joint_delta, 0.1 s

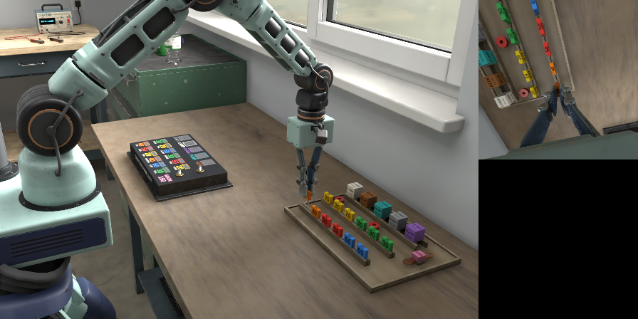R joints 3 46 7 86 -7 48 -83, 595 14 78, 0 -1 -100, -100 1 0, 8. Torso joints 370. Base. Camera -14 -897 645, 38 83 -41, 91 -42 0

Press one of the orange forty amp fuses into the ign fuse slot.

R480456505519503527523492
